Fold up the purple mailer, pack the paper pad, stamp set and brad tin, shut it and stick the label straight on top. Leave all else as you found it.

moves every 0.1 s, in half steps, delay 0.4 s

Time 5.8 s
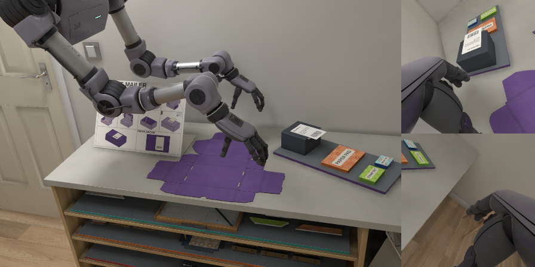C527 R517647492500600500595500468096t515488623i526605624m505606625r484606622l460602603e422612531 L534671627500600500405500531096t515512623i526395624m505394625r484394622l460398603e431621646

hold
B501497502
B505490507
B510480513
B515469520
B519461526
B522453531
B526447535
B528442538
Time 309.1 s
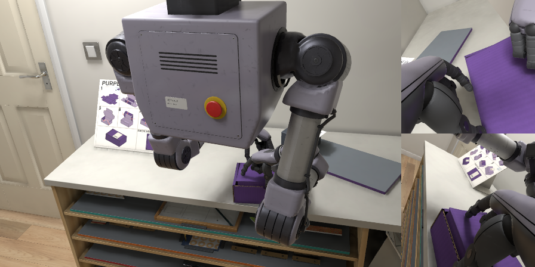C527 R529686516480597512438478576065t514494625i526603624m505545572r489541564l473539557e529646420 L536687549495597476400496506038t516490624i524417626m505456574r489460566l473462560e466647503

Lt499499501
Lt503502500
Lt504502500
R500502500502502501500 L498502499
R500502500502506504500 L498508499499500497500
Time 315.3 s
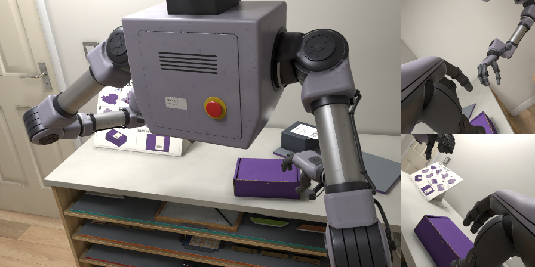C527 R552666487477581554469442575051t515510625i523578626m505575625r489540566l473538559e552623372 L487643522553582479424558530038t515490624i524418626m505456574r489460566l473462560e382612495

Rt500500499i500498500m500499500
Rt500501500 B501499501
Rt500507499i500497499m500497499r500500499 B505496504
Rt500499500i500500499m500501500r500501500 B513491509
Rt500501500i500501500m500501500r500501500 B522486516
Rr500500501 B530480522
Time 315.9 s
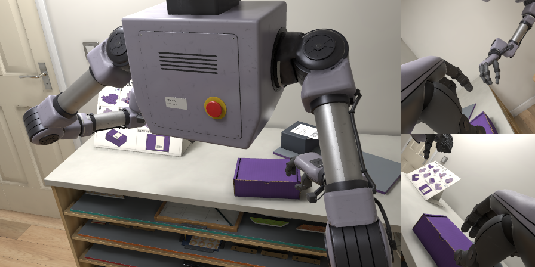C527 R553667486478581554470441575029t515523624i522567625m505567625r489540566l473538559e552621371 L487643522553582479424558530038t515490624i524418626m505456574r489460566l473462560e382612495

B538475527
B544472532
B549469536
B554466539
B557464541
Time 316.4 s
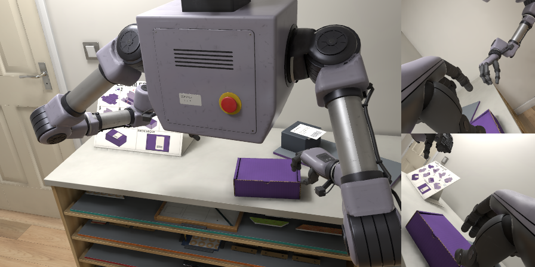C527 R561667495475581553466441574026t515526624i522568625m505567625r489540566l473538559e570621382 L493643527554582482422558526038t515490624i524418626m505456574r489460566l473462560e392612495

B559463543
B560462543
B559463543
B556465541
B552467538
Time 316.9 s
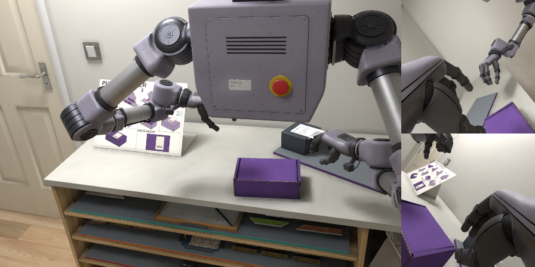C527 R582667521468581549456442568026t515526624i522568625m505567625r489540567l473538559e607621411 L511643544557582489420558515038t515490624i524418626m505456574r489460566l473462560e415612498

B548469534
B542473530
B536477526
B529481522
B520486515
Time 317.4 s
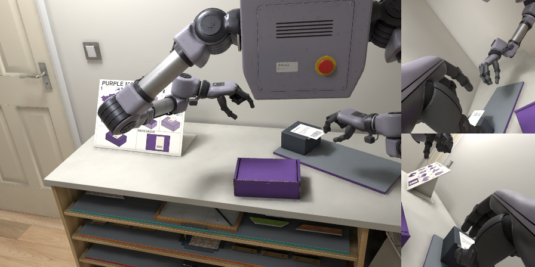C527 R601667553461581544446441561026t515526624i522568625m505567625r489540567l473538559e641621446 L527643564558582498418558503038t515490624i524418626m505456574r489460566l473462560e438612504

B512491509
hold
hold
hold
hold
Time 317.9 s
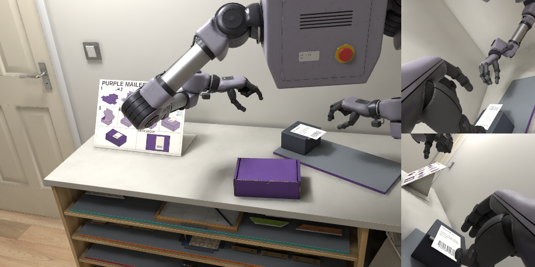C527 R609666570457581540441442556026t515526624i522568625m505567625r489540567l473538559e656621465 L534643576558582502418558496038t515490624i524418626m505456574r489460566l473462560e449612508

hold
hold
R497524501508500510500
R495548504519502519500
R492558505523502523500
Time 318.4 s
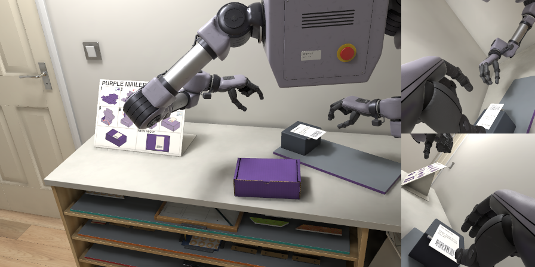C527 R609667571457581540441441556026t515526624i522568625m505567625r489540567l473538559e655621465 L534643576557582503418558496038t515490624i524418626m505456574r489460566l473462560e449612508

R491556506523502521500
R489556514521502520500
R478550521517502518500
R472536527512500512500
R470520531506500506500
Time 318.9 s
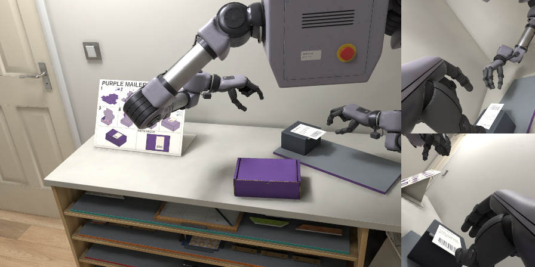C527 R607675572448569550451427548026t515526624i522568625m505567625r489540567l473538559e641628468 L534643576557582503418557496038t515490624i524418626m505456574r489460566l473462560e449612508

R473508528
R475502525
R486502515
hold
R501500498
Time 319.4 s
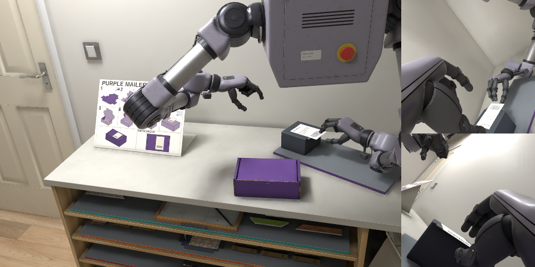C527 R601684578441555559461417539026t515526624i522568625m505567625r489540567l473538559e630637479 L534643576557582503418557496038t515490624i524418626m505456574r489460566l473462560e449612508

hold
hold
hold
Rt500503500i500497500m500497500
Rt500504500i500495500m500496500
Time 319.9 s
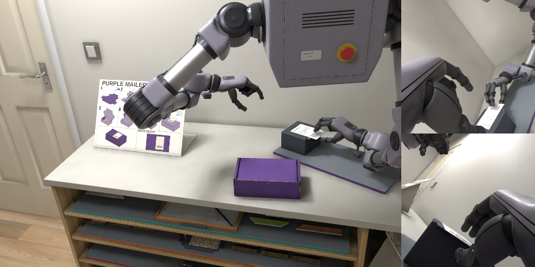C527 R598685581441556558460417539026t515526624i522568625m505567625r489540567l473538559e629638480 L534643576557582503418558496038t515490624i524418626m505456574r489460566l473462560e449612508

Rt500504500m500496500
Rt500504500i500495500m500496500
Ri500495500m500496500
Rt500503500i500495500m500495500
Rt500503500i500495500m500495500
Rt500503500i500495500m500495500
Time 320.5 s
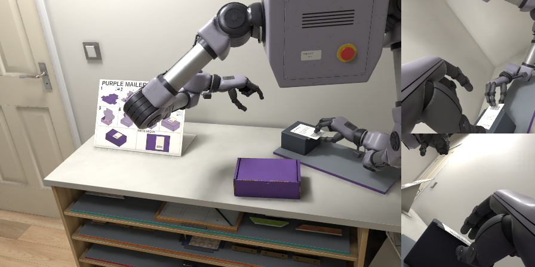C527 R598685581441556558460417539016t515531624i522562625m505562625r489540567l473538559e629638480 L534643576557582503418558496038t515490624i524418626m505456574r489460566l473462560e449612508

Rt500503500i499495500m500495500
Rt500504500i500495500m500495500
Rm500496500
Rt500503499i500497499m500499499r500500499
Rt501510496i500495497m500496497r500500497l500500498
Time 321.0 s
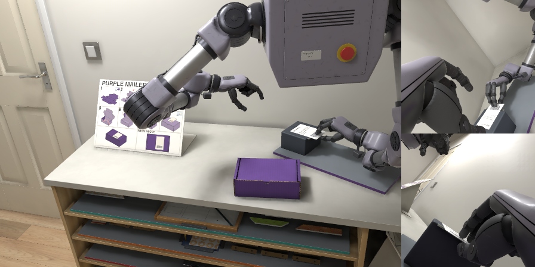C527 R598685581441556558460417539004t515535624i521554626m505555625r489540567l473538559e629638480 L534643576557582503418558496038t515490624i524418626m505456574r489460566l473462560e449612508

Rt502516494i499492496m500493495
Ri499491496r500500497l500500497
Rm500491496r500500497
Rt501512496r500500497l500500498
Rr500500497l500500498
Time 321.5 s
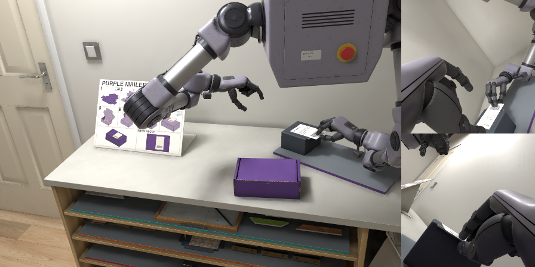C527 R598684581441556558460417539000t515538623i521553625m505554625r489540564l473538558e629638480 L534643576557582503418558496038t515490624i524418626m505456574r489460566l473462560e449612508

Rr500500497l500500498
Rl500501498
Rr500501498l500501498
hold
hold
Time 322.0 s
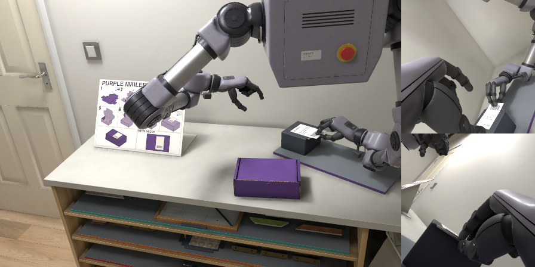C527 R598684581441555559460417539000t515539623i521552625m505554625r489540559l473538554e629638480 L534643576557582503418558496038t515490624i524418626m505456574r489460566l473462560e449612508

Rm500491495r500501499l500501499
R500498500
R500490500
R500480500r500501499l500501499
R497474501
R497470501
R496470502
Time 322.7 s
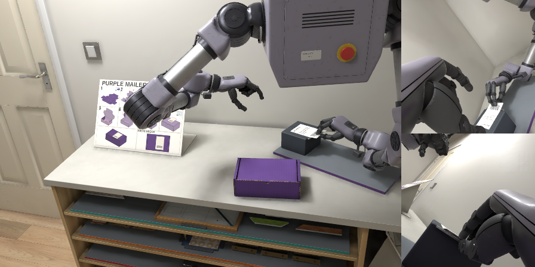C527 R598683581441556558460417539000t515540623i521552625m505552624r488542557l472540551e629637479 L534643576557582503418558496038t515490624i524418626m505456574r489460566l473462560e449612508

R494470506
R492470509
R491470511
R491468511
R493462508
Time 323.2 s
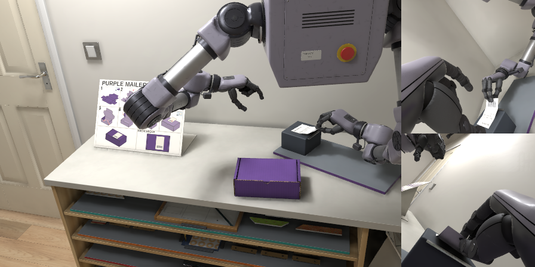C527 R597677581441556558460417540000t515540623i521551625m505551624r488543556l472540551e629636477 L534643576557582503418558496038t515490624i524418626m505456574r489460566l473462560e449612508

R495458504
R501450498
R507442492t502511496i499491497m500494498
R510450492
R506474494
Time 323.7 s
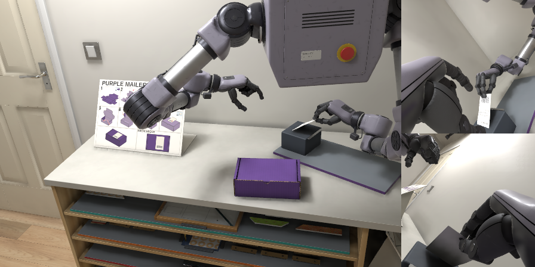C527 R595667584441556558460417540000t515540623i521551625m505551624r488543556l472540551e627635475 L534643576557582503418558496038t515490624i524418626m505456574r489460566l473462560e449612508

hold
hold
hold
B499502498
B496507492
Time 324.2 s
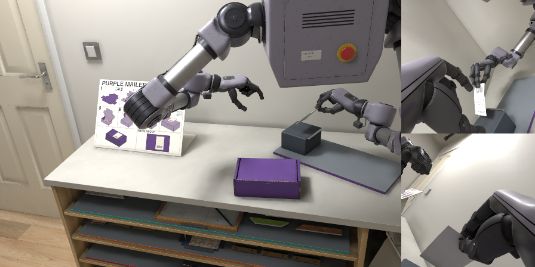C527 R596657583441556558460417540000t515540623i521551625m505550624r488543556l472540551e630632472 L534643576557582503418558496038t515490624i524418626m505456574r489460566l473462560e449612508

B491515482
B487524472
B483533464
B479539457
B476546448
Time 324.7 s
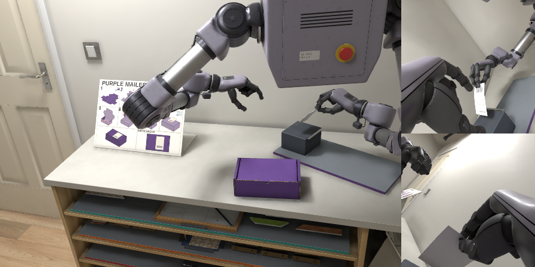C527 R596657581443556560461417540000t515540623i521551625m505550624r488543556l472540551e626632469 L533643576558582501418558498038t515490624i524418626m505456574r489460566l473462560e446612510

B474550443
B472555437
B470560433
B470562431
B469565428
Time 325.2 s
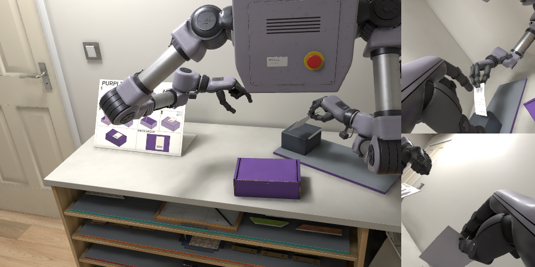C527 R583657566453556568468417546000t515540623i521551625m505550624r488543556l472540551e595632451 L521643572557582491419558512038t515490624i524418626m505456574r489460566l473462560e425612522

B468565427
B469563428
B470561431
B472557436
B473554438
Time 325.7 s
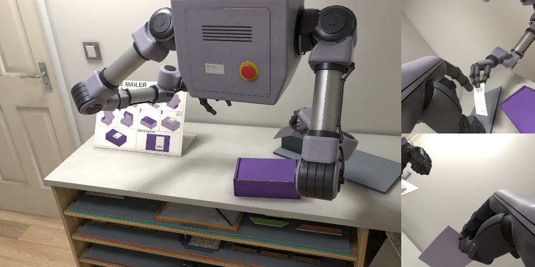C527 R561657550472556578481417553000t515540623i521551625m505550624r488543556l472540551e543632435 L502643571553582477425557532038t515490624i524418626m505456574r489460566l473462560e396612547

B475548445
B478542453
B481536459
B485529467
B489519477
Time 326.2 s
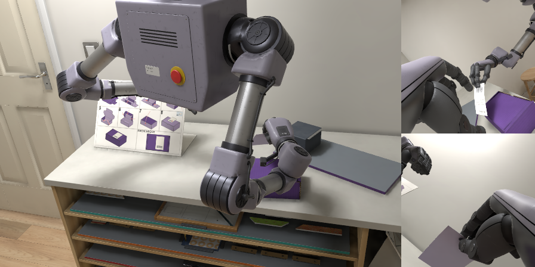C527 R538657540491556582494417556000t515540623i521551625m505550624r488543556l472540551e494632433 L485643574546582465434557549038t515490624i524418626m505456574r489460566l473462560e377612576

B493511486
hold
hold
hold
hold
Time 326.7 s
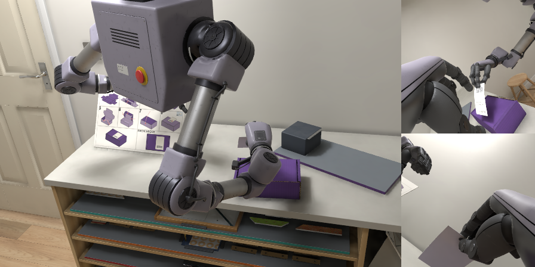C527 R526657537501556583500417556000t515540623i521551625m505550624r488543556l472540551e471632435 L478643577542582461440557556038t515490624i524418626m505456574r489460566l473462560e371612590

hold
hold
R521510492503506499500
R542522486505512499500
R551526482505516499500
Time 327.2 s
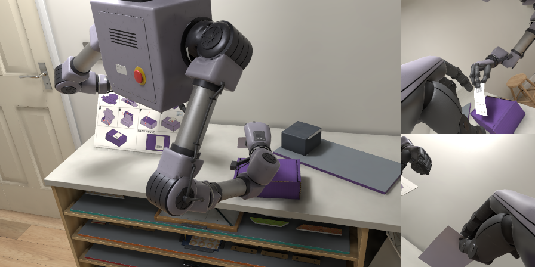C527 R527657537501556583500417556000t515540623i521551625m505550624r488543556l472540551e471632435 L478643577542582461440558556038t515490624i524418626m505456574r489460566l473462560e371612590

R551526482505516499500
R551528482507516500500
R550526484505516499500
R530516490503512499500
hold
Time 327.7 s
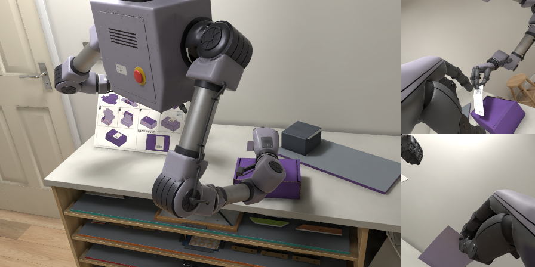C527 R536662534509552585505415552000t515540623i521551625m505550624r488543556l472540551e475634434 L478643577542582461440558556038t515490624i524418626m505456574r489460566l473462560e371612590

R500500500
hold
hold
R500500500
R501504498
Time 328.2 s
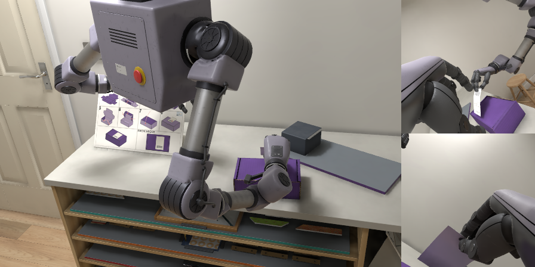C527 R543665531516550585509413549000t515540623i521551625m505550624r488543556l472540551e478635435 L478643577542582461440558556038t515490624i524418626m505456574r489460566l473462560e371612590

R501512494500502500500
R500518493i499491496m500495497
R500520496500502500500
R499520497
R498522492
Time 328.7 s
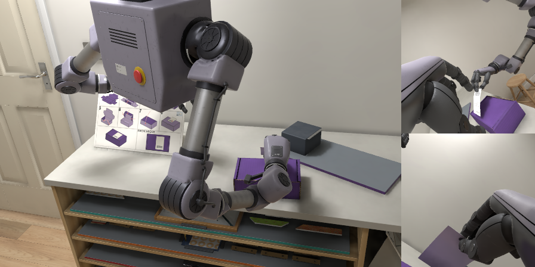C527 R544667531516550585509413549000t515540623i521551625m505550624r488543556l472540551e478635434 L478643577542582461440558556038t515490624i524418626m505456574r489460566l473462560e371612590

R497526489
R497528486
R498528487497500501500
R498528487495500501500
R497528489492500502500
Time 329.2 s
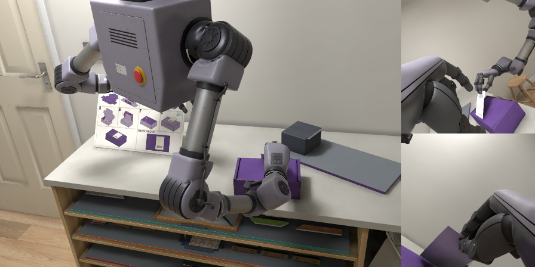C527 R543672529517550585510413549000t515540623i521551625m505550624r488543556l472540551e478636435 L478643577542582461440558556038t515490624i524418626m505456574r489460566l473462560e371612590

R498530492490500501500
R497524493492500502500
R499510497
hold
hold
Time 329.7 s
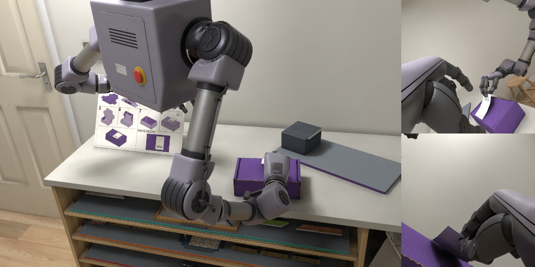C527 R543680526517554582510416553000t515540623i521551625m505550624r488543556l472540551e479636435 L478643577542582461440558556038t515490624i524418626m505456574r489460566l473462560e371612590

R501496503484498504500t502508497i499493497m500496498
R500494507468498506500t501503499i500498499m500499499
R502492508463500508500t500499500i500501500m500501500
R503492511463500508500
R503494511463500508500t500499500i500501500m500501500
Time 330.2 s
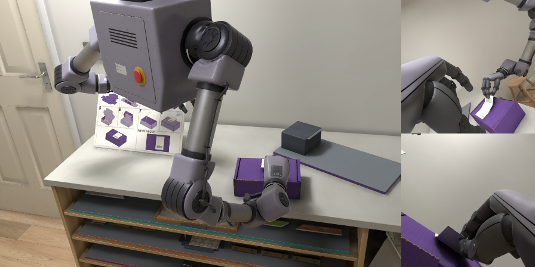C527 R543682526515559579512420558000t515540623i521551625m505550624r488543556l472540551e479635433 L478643577542582461440557556038t515490624i524418626m505456574r489460566l473462560e371612590

R504494512465500507500t500499500i500501500m500501500
R503496514465500507500t500497500i500503500m500503500
R502498515464500509500t500491500i501508500m500509500r500499503l500499502
R502500515463498508500t500486500i501513500m500513500r500499505l501498505
R503502514464498509500t500482501i501514501m500514501r500499505l501497506
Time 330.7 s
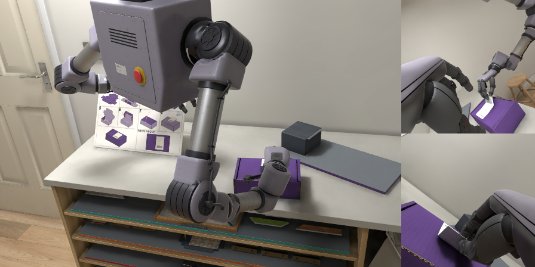C527 R543681527511583554516445582000t515538623i521552625m505552624r488543556l472540551e485633426 L478643577542582461440558556038t515490624i524418626m505456574r489460566l473462560e371612590

R504506512462500509500t500480500i501513500m500512501r500499505l500499505
R504508512462500509500t499481499i501510500m500510500r500499505l500500504
R504510512462500509500t499486499m500506500r500499504
R502512513462500509500
R503512511462500509500t499498500
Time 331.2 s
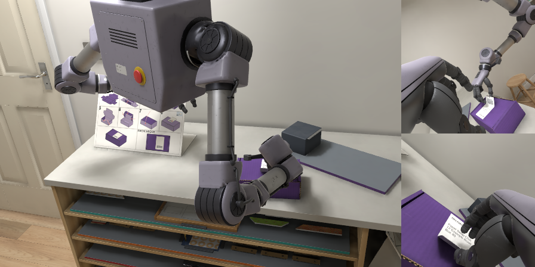C527 R543682530505597524518475595036t516518624i522569626m505569625r488541562l473538557e500636426 L478643577542582461440558556038t515490624i524418626m505456574r489460566l473462560e371612590

R502510508464500509500t499502500
R500506504476500504500t499504501
R499502502t499505501
Rt500505501i500497500m500498500
Rt501512500i500494499m500494499r500500497l500500498
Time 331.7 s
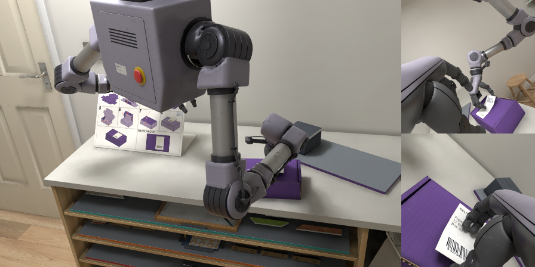C527 R544685532498600490520510598054t515506623i523575625m505575625r489540566l473538559e503645444 L478643577542582461440557556038t515490624i524418626m505456574r489460566l473462560e371612590

Rt501514499i500493499m500494498
Rt501507500i500501500m500501500r500500499
Rt500493500i501513501m500513501r500500502l500500501
R500500500t500485501i502520501m500520502r500500503l500500502
Rt499484500i501516500
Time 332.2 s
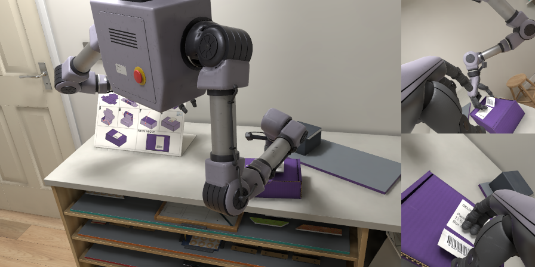C527 R544685531498599486520514597041t515515624i523571625m505571625r489540564l473538558e502646447 L478643577542582461440558556038t515490624i524418626m505456574r489460566l473462560e371612590

Rt499486500i501512500m500509500
Rt500493499i501508499
Rt500499500i501507500m500505500
Rt500502500i501506499
R499504497
